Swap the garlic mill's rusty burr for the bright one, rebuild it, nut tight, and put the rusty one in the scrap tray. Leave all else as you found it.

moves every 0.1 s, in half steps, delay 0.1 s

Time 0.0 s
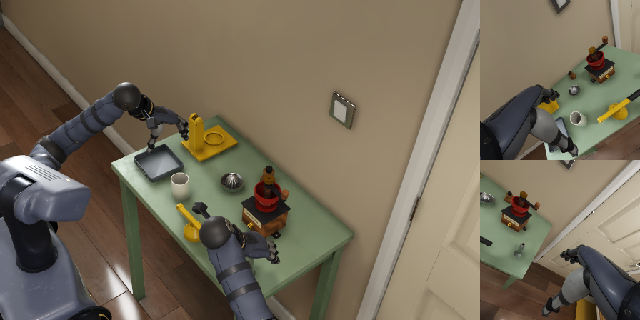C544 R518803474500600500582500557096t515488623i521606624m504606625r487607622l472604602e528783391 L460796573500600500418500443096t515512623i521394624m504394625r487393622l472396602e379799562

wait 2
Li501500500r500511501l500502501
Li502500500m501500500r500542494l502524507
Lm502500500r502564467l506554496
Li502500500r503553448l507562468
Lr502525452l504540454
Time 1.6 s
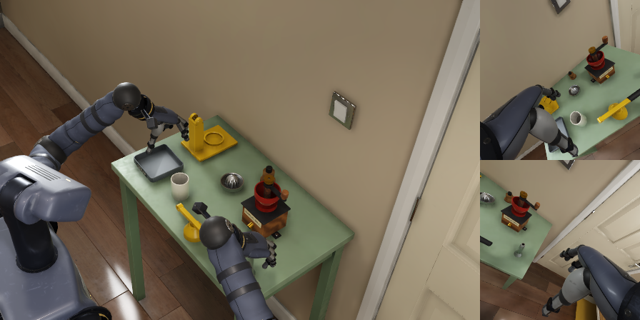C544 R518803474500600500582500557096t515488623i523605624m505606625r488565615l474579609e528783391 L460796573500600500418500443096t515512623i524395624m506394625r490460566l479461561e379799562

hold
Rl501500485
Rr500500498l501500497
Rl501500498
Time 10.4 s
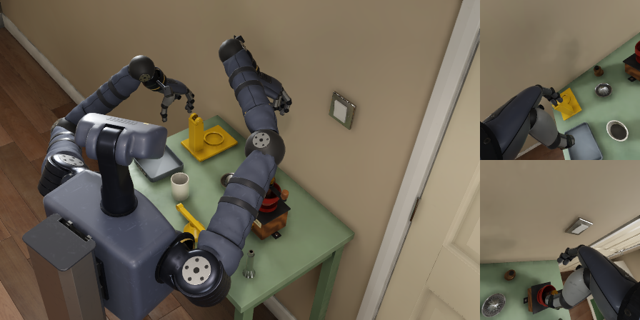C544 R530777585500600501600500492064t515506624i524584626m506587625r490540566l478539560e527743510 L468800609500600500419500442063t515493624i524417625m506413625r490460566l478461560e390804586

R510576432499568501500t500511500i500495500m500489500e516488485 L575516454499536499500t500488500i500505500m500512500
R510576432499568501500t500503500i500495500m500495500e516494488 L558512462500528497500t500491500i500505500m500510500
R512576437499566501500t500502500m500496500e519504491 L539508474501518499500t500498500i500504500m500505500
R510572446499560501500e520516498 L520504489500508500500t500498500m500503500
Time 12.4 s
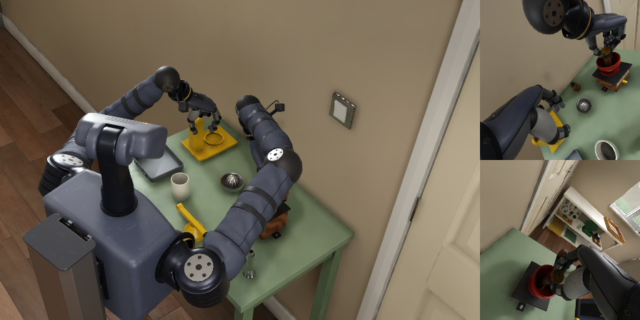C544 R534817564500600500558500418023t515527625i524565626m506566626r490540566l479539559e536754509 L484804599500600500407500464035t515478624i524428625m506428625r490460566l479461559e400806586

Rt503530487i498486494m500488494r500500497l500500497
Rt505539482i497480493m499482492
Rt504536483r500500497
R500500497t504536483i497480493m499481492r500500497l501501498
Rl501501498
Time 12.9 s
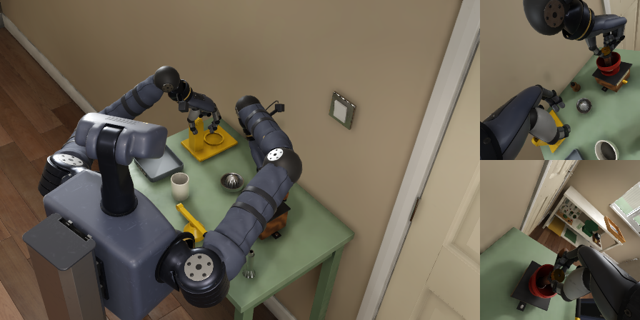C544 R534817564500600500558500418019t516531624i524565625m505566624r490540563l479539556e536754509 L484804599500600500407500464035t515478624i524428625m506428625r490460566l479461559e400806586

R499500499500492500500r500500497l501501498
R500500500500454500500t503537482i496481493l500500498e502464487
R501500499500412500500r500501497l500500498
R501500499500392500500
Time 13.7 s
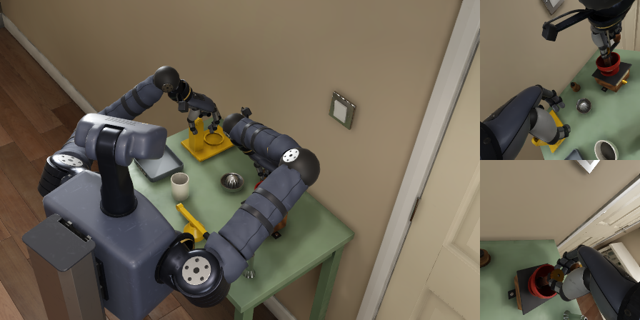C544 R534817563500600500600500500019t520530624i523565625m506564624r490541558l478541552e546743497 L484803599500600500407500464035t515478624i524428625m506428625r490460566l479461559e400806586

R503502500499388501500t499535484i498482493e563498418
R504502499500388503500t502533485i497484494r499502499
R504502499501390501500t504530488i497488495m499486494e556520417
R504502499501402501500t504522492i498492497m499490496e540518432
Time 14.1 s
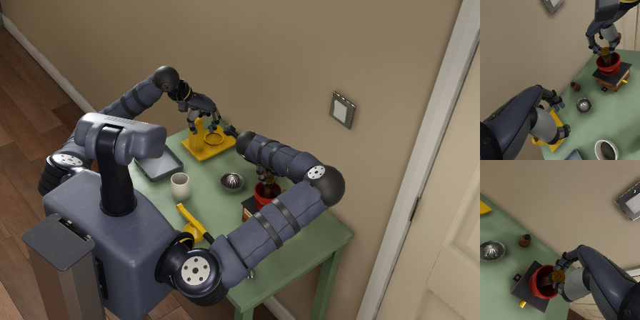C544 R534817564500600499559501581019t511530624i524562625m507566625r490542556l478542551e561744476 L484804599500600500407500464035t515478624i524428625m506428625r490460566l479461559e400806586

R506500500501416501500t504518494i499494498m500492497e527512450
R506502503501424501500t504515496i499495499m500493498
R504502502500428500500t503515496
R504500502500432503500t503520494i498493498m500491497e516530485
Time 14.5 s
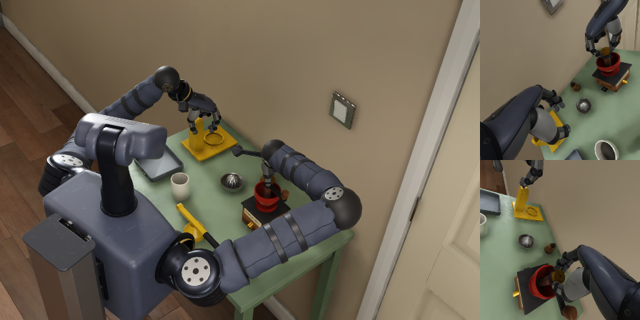C544 R534817563501600500507500600020t513529624i524563625m506566625r490543556l478542551e565746469 L484803599500600500407500464035t515478624i524428625m506428625r490460566l479461559e400806586

R503502503500434503500t502522493i498491497m500490496
R501502504500432503500t502524492i498489496m500488496
R503500503499426501500t501525491
R501502504499422501500t502526491i498489497
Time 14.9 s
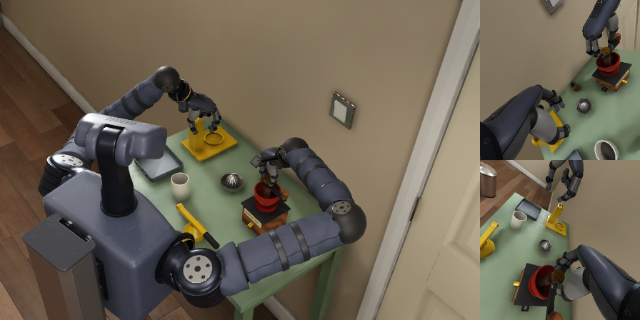C544 R534817563501600500458500591020t515529624i524563625m506565624r490543556l478542551e569755468 L484803599500600500407500464035t515478624i524428625m506428625r490460566l479461559e400806586

R501502504499412501500e487550553
R501502504499398501500t501525492m499490496
R501502504500388503500t500523492e457532594
R498502504500386503500t500522493i498490497m499491497
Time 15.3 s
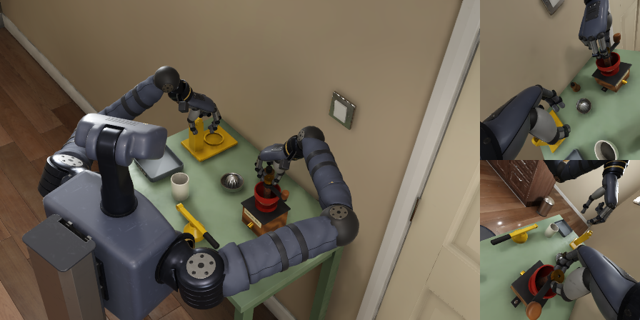C544 R535817563501600500407501536020t516529624i524563625m506565625r490543556l478542551e564768482 L484803599500600500407500464035t515478624i524428625m506428625r490460566l479461559e400806586

R498502504499388501500t499521493
R498502504497390500500t499517495i499492498m500493498e415504603
R496502504497412500500t499507498i500496499m500497499
R496502504497444500500t500499500i500501500m501500500
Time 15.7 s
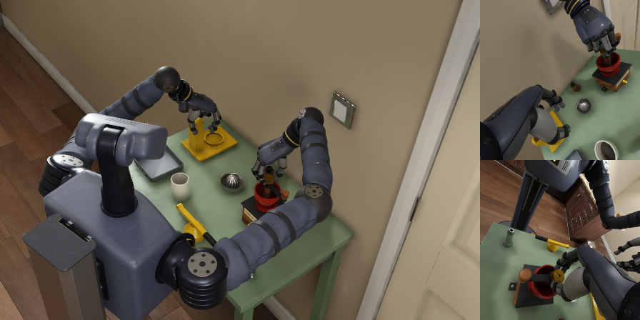C544 R535817563500600501406500466020t516529624i524564625m506565625r490543556l478542551e553769498 L484804599500600500407500464035t515478624i524428625m506428625r490460566l479461559e400806586

R497502503497508500500t500498500i500502500m500502500
R499502501499570499500t499497500i499503500m500503500e552500448
R500502500500604500500t498497500i499503500m500504500 L501500499
R500498497500612500500t498495500i499505500m500504500r500498504l500499503e578494399
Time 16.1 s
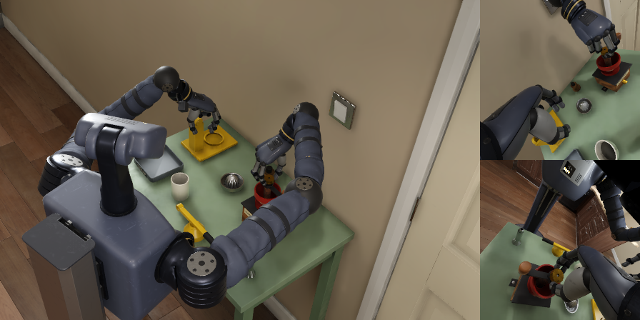C544 R534817564501600500406501466026t517526624i524567626m506567625r490543556l478542551e552769499 L484804599500600500407500464035t515478624i524428625m506428625r490460566l479461559e400806586

R500498497500614503500t499497500m500503500r500499503e566482398
R499498499501614501500m500502500r500498507l501498506
R499498499501608501500r500500504l500499503
R497496500501598501500r500500504l500500503e519442435
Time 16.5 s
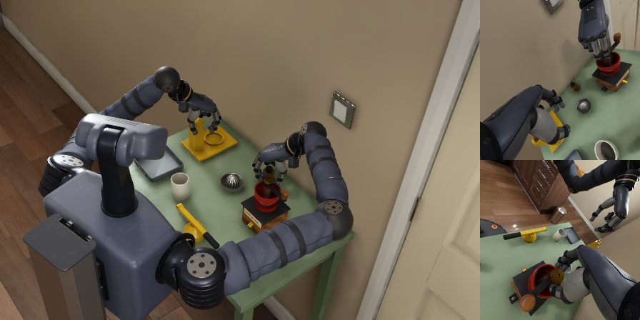C544 R535818564501600499411502546034t515522624i523572626m506571625r490542560l478540554e566766478 L484804599500600500407500464035t515478624i524428625m506428625r490460566l479461559e400806586

R499498499501588501500r500500502l500500502
R499498499501578501500r500500502e492424474
R499500499501570501500r500500502
R500500500501566501500r500500502l501500501
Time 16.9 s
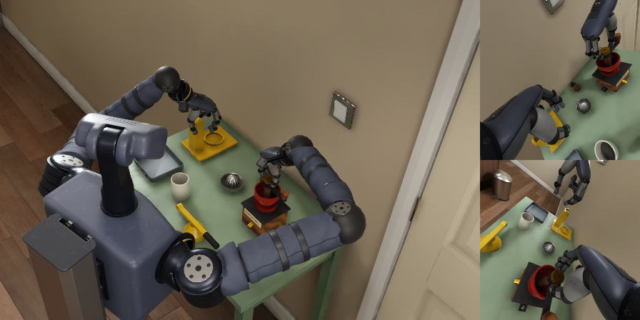C544 R534817563500600499459501591034t515522624i523572626m506571625r490541564l478540558e568753468 L484804599500600500407500464035t515478624i524428625m506428625r490460566l479461559e400806586

R500500500500566500500
R500500500500566500500r500499501l501500501e477462516
R499500501500564500500e492502518
R499500501500574500500l500499501e502532528
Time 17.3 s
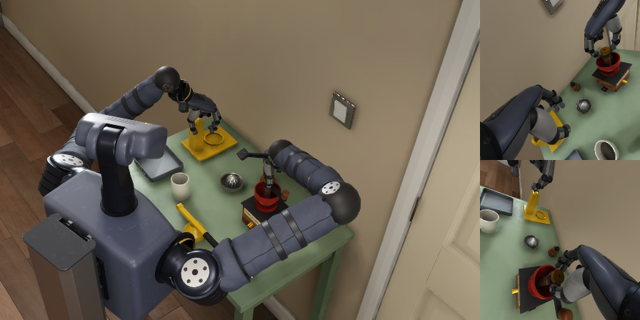C544 R534817563500600500512500599034t515522624i523572626m506571625r490541566l479540559e563741470 L484804599500600500407500464035t515478624i524428625m506428625r490460566l479461559e400806586

R501500501500594500500
R501500501500608500500
R499498501499612499500
R497498503499612499500
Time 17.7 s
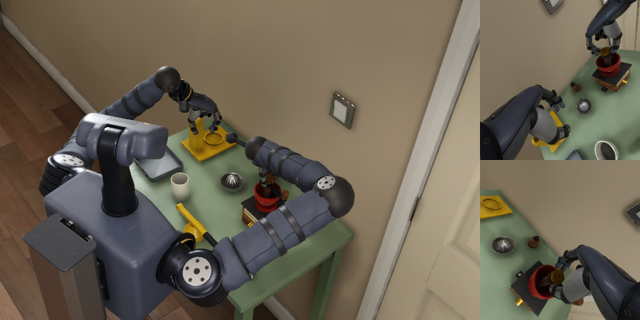C544 R535817563499600500565500576034t515522624i523572626m506571625r490540566l478539560e559743479 L484804599500600500407500464035t515478624i524428625m506428625r490460566l479461559e400806586

R499500501499614499500e437504585
R501502499499614499500
R500502497497614500500e437518571
R499500499499614501500e440522562
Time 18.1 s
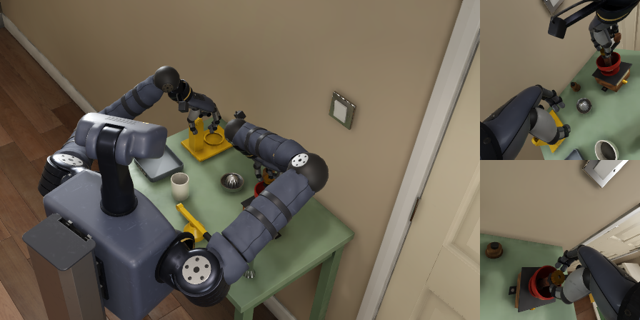C544 R535817564500600501600500492034t515522624i523572626m506571625r490540566l478539560e544745500 L484804599500600500407500464035t515478624i524428625m506428625r490460566l479461559e400806586

R497500500499612501500
R497500500499598501500t500505500i500493499m500495500
R499502499500568500500
R500500497500538500500i500494500m500495500
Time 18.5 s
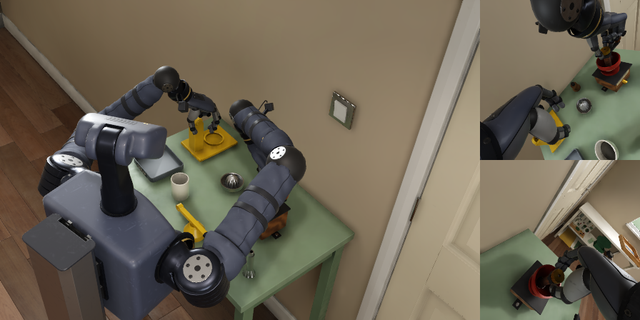C544 R534817564500600500571500430033t515523624i523571626m506571625r490540566l478539560e537751507 L484804599500600500407500464035t515478624i524428625m506428625r490460566l479461559e400806586

R499500499500516500500t500504500i500501500m500495500
Rt500505499i500499500m500498499
Rt501521493i499490497m500491496r500500498l501501498
R500500500t503534485i498482494m499484492r500500497
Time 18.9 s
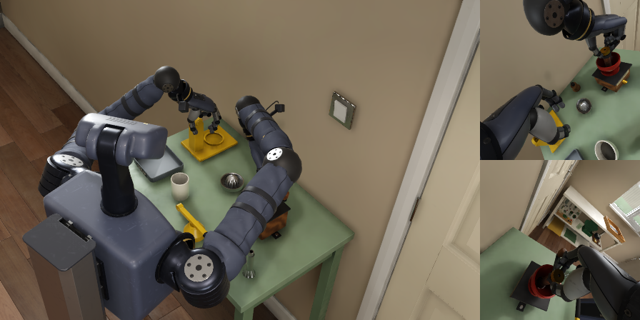C544 R534817564500600500558500418025t516527625i523567625m506566626r490540566l478539560e535754509 L484804599500600500407500464035t515478624i524428625m506428625r490460566l479461559e400806586

R501498499500480500500t503534485m499483492l501501497
R501498499500436500500t503531487m499484493r500500497
R501498499500402500500t503528489i498484495m500485494r500500497l500500498
R503498500500388500500t503526490i498485495m500486495l500500498e542458452
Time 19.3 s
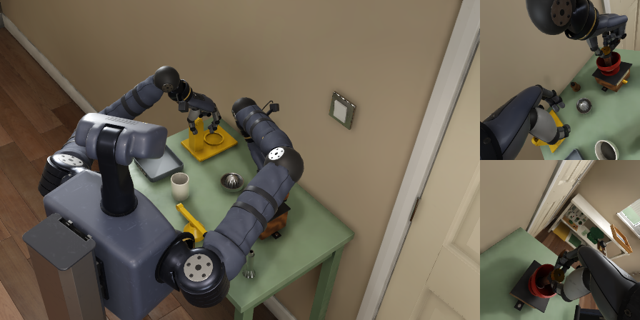C544 R534817564500600500573500432020t515530624i524566625m505565624r490540563l479540557e537751507 L484804599500600500407500464035t515478624i524428625m506428625r490460566l479461559e400806586

R503498500500388500500t503525490m500487495r500500497l500500498
R501498501500388500500t503525491i498486496m500488495l500501498e553468433
R503498503501388501500t502524491i498487496r500501497l500501498
R503498503501388501500t502524492m500489496r500501497l500501498e560492421
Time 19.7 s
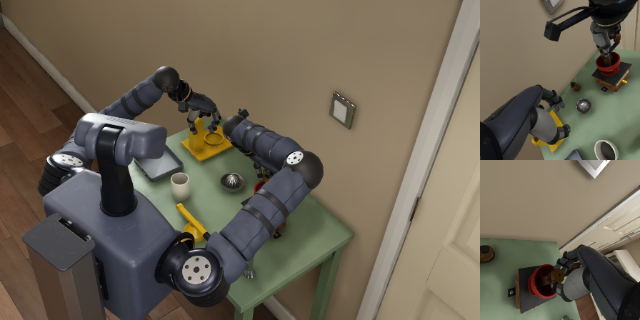C544 R534817563500600499598500519021t516529624i524565625m506564625r490540560l478540554e551743491 L484804599500600500407500464035t515478624i524428625m506428625r490460566l479461559e400806586

R500498503500388500500t502523492i498489497m500490496l500501498
R500498503500388500500r500501498l500501498e556512417
R500500503501396501500t502522493i499489497
R500498503501408501500m500491496r500501499e533514441
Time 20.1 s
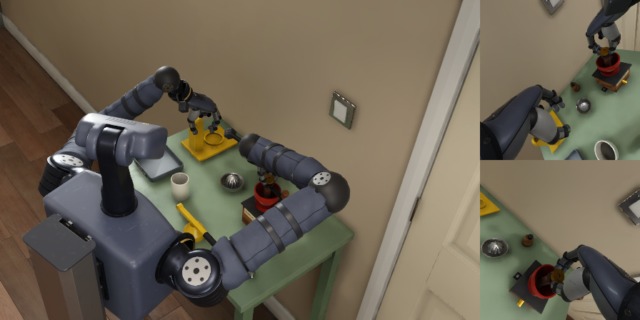C544 R534817563500600499561500580021t515528624i523565625m506564625r490541557l478542552e560744478 L484804599500600500407500464035t515478624i524428625m506428625r490460566l479461559e400806586

R500500503500418503500i499490497r500502499
R497500503501424501500t502521493e518516469
R497498503501428501500
R499498501500432500500
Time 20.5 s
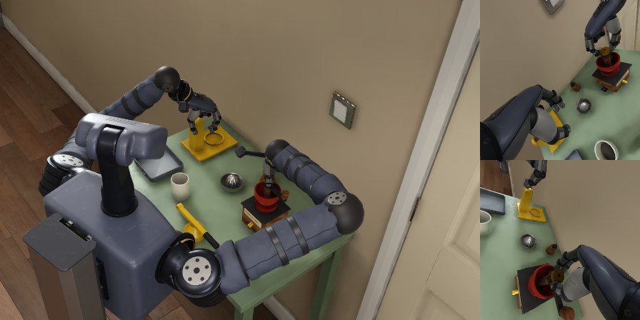C544 R535817563500600499502501600021t516528624i523565625m506564625r490543556l478542551e566748468 L484804599500600500407500464035t515478624i524428625m506428625r490460566l479461559e400806586

R497498503500430500500t502524492i499490497e514550500
R497498503500426500500
R496498501501424501500
R496500501499418501500e493550539
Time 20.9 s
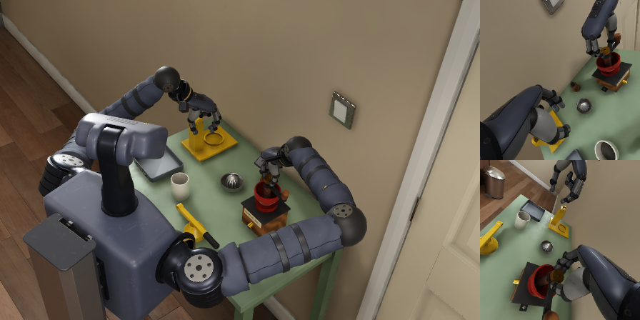C544 R535817563501600500452501588021t516528624i524565625m506563625r490543556l478542551e569758468 L484804599500600500407500464035t515478624i524428625m506428625r490460566l479461559e400806586

R497500500499402501500
R496498501499390501500
R496500501499386501500t500522493e448524596
R497500500499386501500
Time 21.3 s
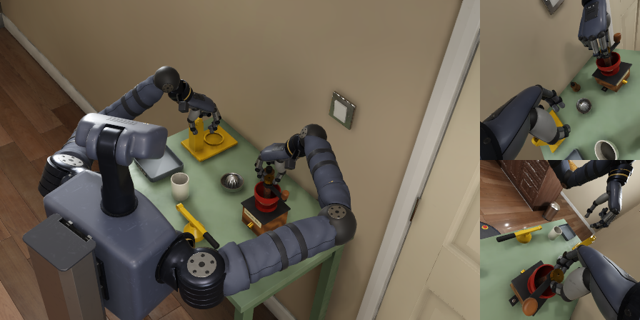C544 R535817564500600500407500537021t517528624i524565625m506564625r490543556l478542551e565768480 L484804599500600500407500464035t515478624i524428625m506428625r490460566l479461559e400806586

R496500498499386499500
R496498498499398499500t499513496i499493498m500495498
R496498498497426500500t500502500i500499500m500499500e436490566
R499498499496472498500t500499500i500501500m500501500
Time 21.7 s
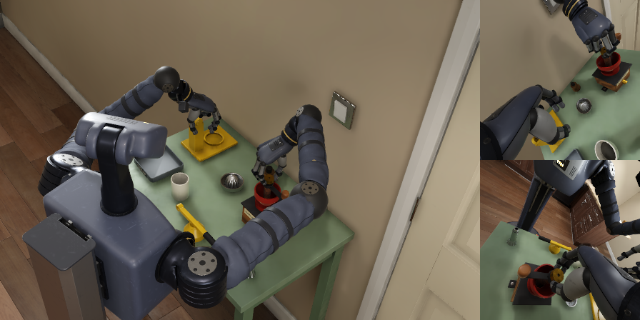C544 R535817564499600501412500453021t517529624i524566625m507564625r490543556l478542551e548769502 L484804599500600500407500464035t515478624i524428625m506428625r490460566l479461559e400806586

R499500499497538497500t500498500i500503500m500502500
R500500497499590499500t500497500i500503500m500504500
R503500494500610500500t500496500i500505500m500505500r500499501l500499501e583500402
R502498496499614501500t499496500m500505500r500499502l500500503
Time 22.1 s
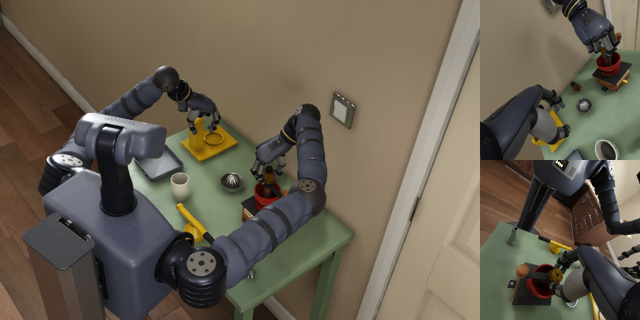C544 R534817564501600500403501476027t517525624i524568625m507566625r490543556l478542551e554770496 L484804599500600500407500464035t515478624i524428625m506428625r490460566l479461559e400806586

R497498497499614501500t499497500i499502500r500498506l500499504e559478400
R496500498500610500500r500499504l501497504
R497500497501602501500t499500500r500498506l501498505e529454423
R499500499501594501500r500499505l500500503e511436445
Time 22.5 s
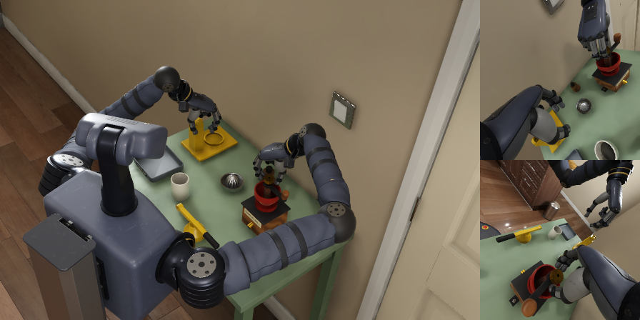C544 R534817564501600499422501563035t516522624i523572626m507571625r490541561l478540555e568763472 L484804599500600500407500464035t515478624i524428625m506428625r490460566l479461559e400806586

R500498497501582501500l500501503
R499498499500572500500l500500502
R499500499500568500500r500500501e477424497
R497500500500566500500
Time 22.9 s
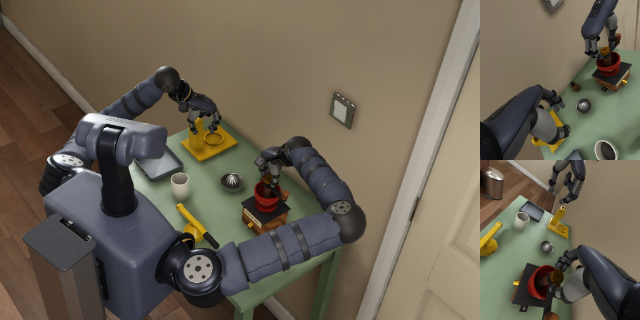C544 R535817564500600500464500593034t515522625i523572626m507571625r490540565l478540559e568752468 L484804599500600500407500464035t515478624i524428625m506428625r490460566l479461559e400806586

R499500499500566500500l501500500e477454514
R500500500500566500500e491494517
R501500501500570500500e499522523
R501500501500586500500e495528541
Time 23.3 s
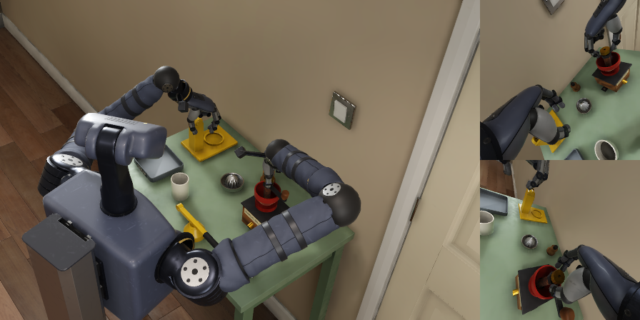C544 R534817563500600500518500598034t515522625i523572626m507571625r490540566l479540559e564744471 L484804599500600500407500464035t515478624i524428625m506428625r490460566l479461559e400806586

R499500501500604500500
R499500501499612499500
R499500501499614499500e440490588
R499500501499614499500
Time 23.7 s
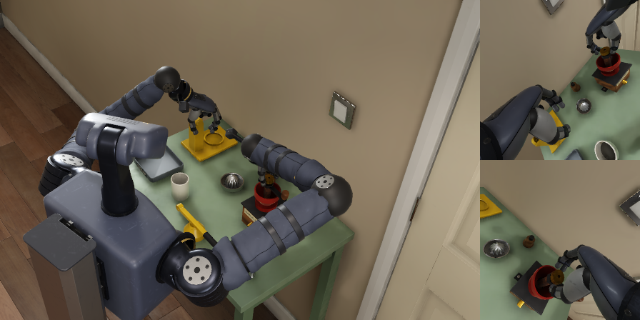C544 R535817564499600500581501559034t515522625i523572626m507571625r490540566l479540559e556744486 L484804599500600500407500464035t515478624i524428625m506428625r490460566l479461559e400806586

R500500500499612499500t500505500i500495500m500497501e436506580
R499500499497612500500m500496501
R499500499497614500500t500505500i500494500m500495500
R497502497497614500500t500502500i500495500m500494500e449536560
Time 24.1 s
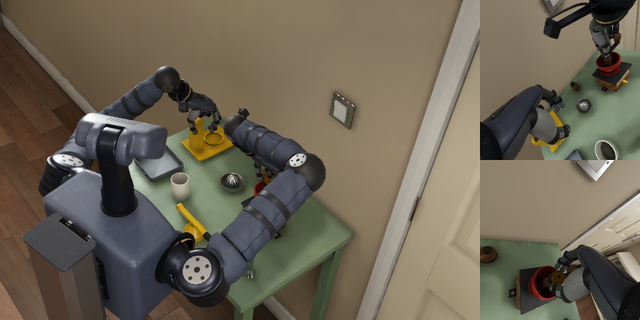C544 R535817564500600501600500490029t515525625i523568626m507569626r490540566l479540559e546746498 L484804599500600500407500464035t515478624i524428625m506428625r490460566l479461559e400806586

R499502499499608501500t500506499i500497499m500497499e452528548
R499500499500582500500t501515496i499494498m499494497r500500498l500500498
R497500500500542500500t502523492i499490496m499490495r500500497
R497500500500478500500t503523492m499488495l501500497e499480493
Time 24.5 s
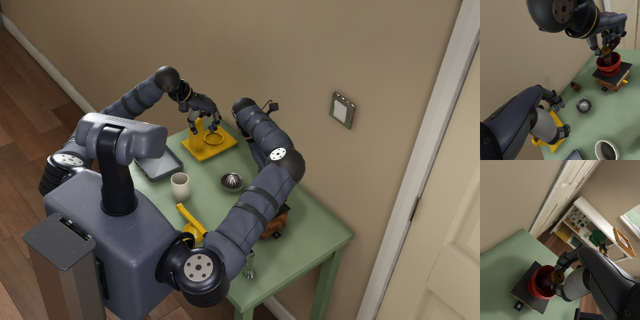C544 R535817564500600500563500422022t515529624i523564625m506566625r490540565l479540558e536753508 L484804599500600500407500464035t515478624i524428625m506428625r490460566l479461559e400806586

R499498499500420500500t502523492i498488496m500487495r500500497
R499498496500392500500r500500497l501500498
R500498497499388501500l500500498
R500498500499388501500t500522492r500500497l500500498
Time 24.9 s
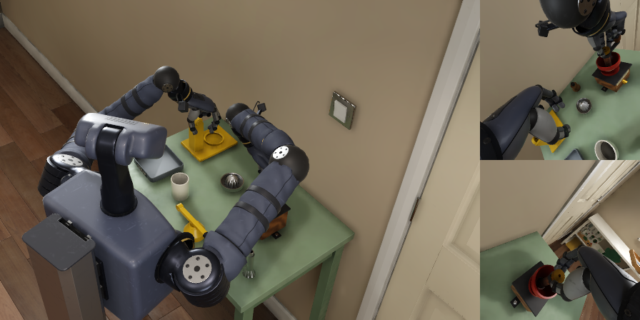C544 R534817564500600500591500459020t517530624i523564625m506566625r490540562l479540556e540747503 L484804599500600500407500464035t515478624i524428625m506428625r490460566l479461559e400806586

R500498500500386500500
R500498500501386501500t499523492r500501497l500501498e563488421
R500498500501388501500
R501498499501388501500e559508414
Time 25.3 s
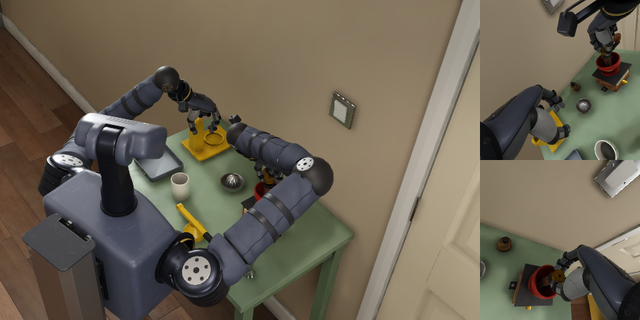C544 R534817564500600499591500541020t517529624i523564625m507565625r491540559l479540554e553743489 L484804599500600500407500464035t515478624i524428625m506428625r490460566l479461559e400806586

R501500499501390501500i499489497r499501498l500501498
R503498500501400501500
R501498501501412501500e531522448
R501500501501420501500r500502499
